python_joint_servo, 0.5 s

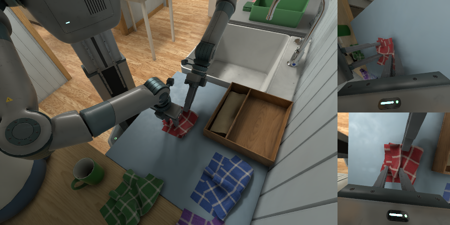R joints 64 8 -103 99 -115 67 -17, 423 109 24, -9 19 -98, 92 38 -1, 40. L joints 30 64 -76 122 50 -32 82, 412 202 33, 24 -57 -79, -30 73 -62, 9. Torso joints 881. Base. Camera 802 -78 669, -54 25 -81, 55 83 -11
right.servo_j([1.113, 0.143, -1.801, 1.728, -2.011, 1.178, -0.295])
right.gripper.move(0.040)
left.servo_j([0.526, 1.121, -1.331, 2.132, 0.881, -0.563, 1.437])
left.gripper.move(0.009)
torso.move(0.881)
base.move(0.000, 0.000, 0.000)

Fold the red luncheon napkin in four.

right.servo_j([1.113, 0.142, -1.803, 1.732, -2.020, 1.179, -0.288])
right.gripper.move(0.028)
left.gripper.move(0.005)
